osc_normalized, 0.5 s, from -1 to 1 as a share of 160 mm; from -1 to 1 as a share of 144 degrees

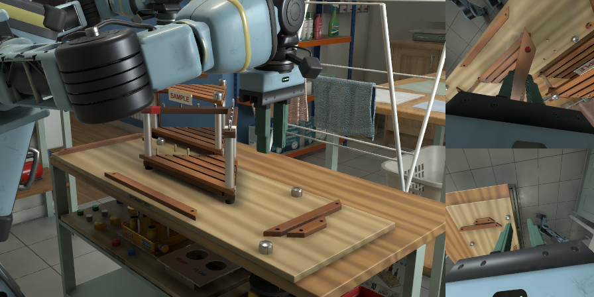R 441 -456 269, 0 0 -100, -91 -41 0, 31. L 471 173 298, -1 0 -100, 59 81 0, 25. Base. Camera 41 -1185 510, 38 88 -29, 92 -40 0

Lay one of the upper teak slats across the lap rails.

[0.000, 0.000, 0.000, 0.000, 0.000, 0.000, 0.43, 0.498, -0.421, -0.302, 0.004, 0.002, -0.213, 0.99, 0.000, 0.000, 0.000]
